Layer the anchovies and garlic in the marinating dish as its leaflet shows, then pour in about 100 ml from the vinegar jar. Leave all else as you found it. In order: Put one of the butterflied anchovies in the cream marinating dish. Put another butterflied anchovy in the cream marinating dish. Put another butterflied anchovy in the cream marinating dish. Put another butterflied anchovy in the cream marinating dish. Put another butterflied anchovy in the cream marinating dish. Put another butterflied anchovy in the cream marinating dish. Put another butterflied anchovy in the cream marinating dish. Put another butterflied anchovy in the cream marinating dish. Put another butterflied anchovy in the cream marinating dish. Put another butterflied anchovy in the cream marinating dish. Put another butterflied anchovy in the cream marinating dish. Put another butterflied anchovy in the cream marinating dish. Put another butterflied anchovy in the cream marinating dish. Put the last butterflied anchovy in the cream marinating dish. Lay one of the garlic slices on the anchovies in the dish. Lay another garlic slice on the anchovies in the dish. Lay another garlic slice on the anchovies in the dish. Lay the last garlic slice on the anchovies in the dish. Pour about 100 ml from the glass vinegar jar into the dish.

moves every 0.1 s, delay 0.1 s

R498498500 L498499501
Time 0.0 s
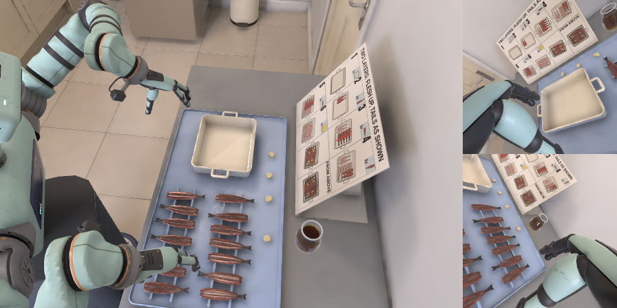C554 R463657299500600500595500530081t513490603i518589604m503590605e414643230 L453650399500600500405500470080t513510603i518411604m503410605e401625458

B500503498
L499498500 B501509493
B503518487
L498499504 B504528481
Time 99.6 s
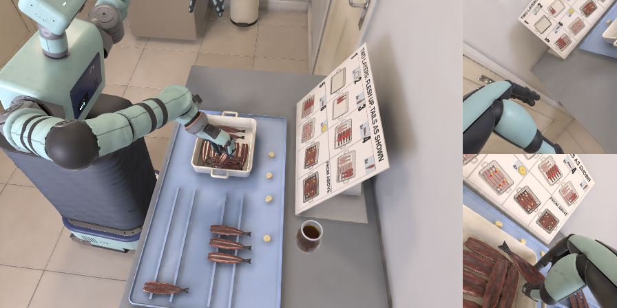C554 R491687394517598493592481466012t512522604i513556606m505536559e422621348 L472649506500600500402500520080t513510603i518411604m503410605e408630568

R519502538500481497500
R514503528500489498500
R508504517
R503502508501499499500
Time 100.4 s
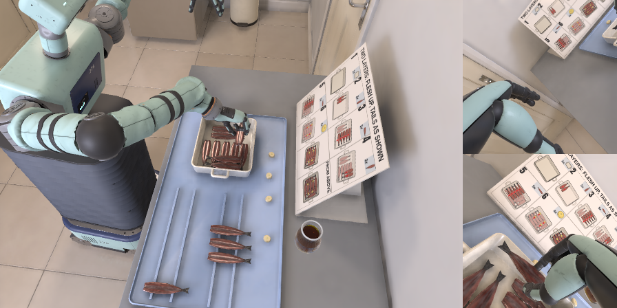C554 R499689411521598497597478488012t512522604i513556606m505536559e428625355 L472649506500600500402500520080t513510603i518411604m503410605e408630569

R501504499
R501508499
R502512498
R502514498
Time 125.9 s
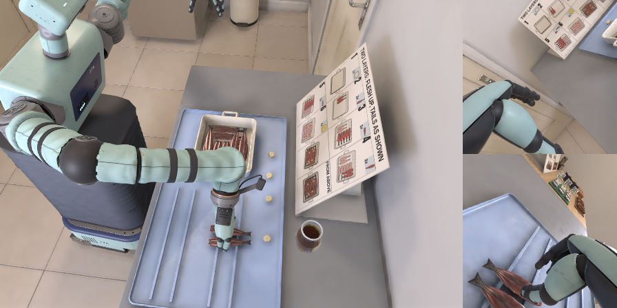C554 R490694330500600500483500401017t512518605i513560605m506536562e422629344 L471649506500600500402500520080t513510603i518411604m503410605e408630569

hold
hold
R499499501
hold
hold
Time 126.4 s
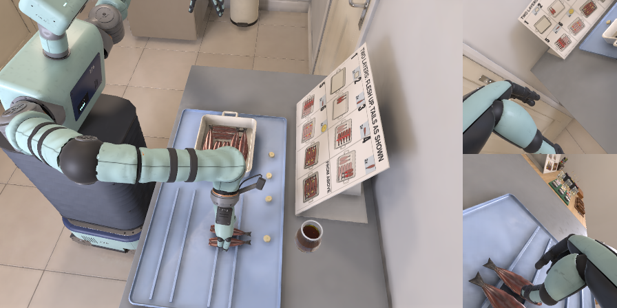C554 R490694330500600500483500401017t512518605i513560605m506536562e422629344 L472649506500600500402500520080t513510603i518411604m503410605e408630569

hold
R498500500500499500500
R498502501500497500500
R497505501500493500500
R497507502500491500500
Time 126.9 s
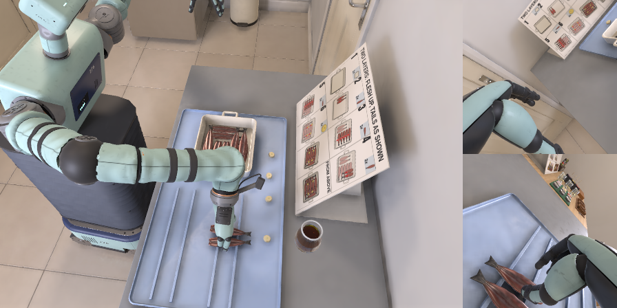C554 R490695330500600499485499401017t512518605i513560605m506536562e422629343 L472649506500600500402500520080t513510603i518411604m503410605e408630569

R497510502501492500500
R498512501501495500500
R498509500
R498507500500499500500
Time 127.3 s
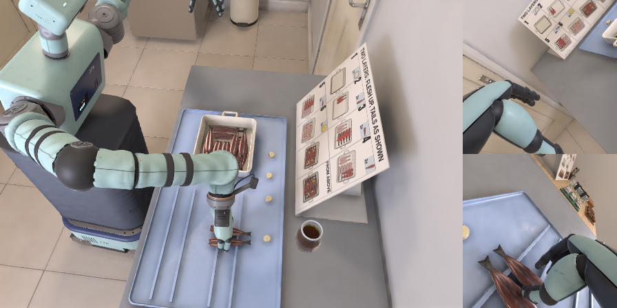C554 R490699331500600500496500400017t512519605i513560605m506536562e420630341 L471649506500600500402500520080t513510603i518411604m503410605e408630569

R499508499t500499500
hold
hold
R499505497t500497501
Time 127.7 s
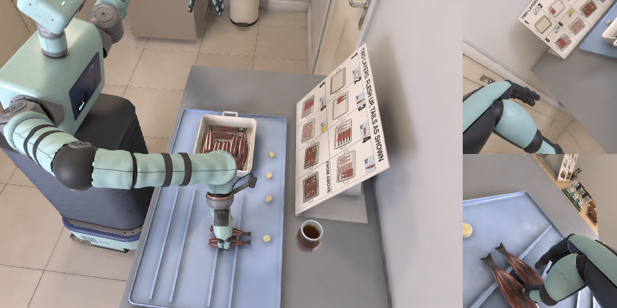C554 R490699332501600501498501400015t513520604i513560605m506536562e420630340 L471649507500600500402500520080t513510603i518411604m503410605e408630568

R499502497t500497501
R499497498t500497501
R499492498498501501500
R499489498
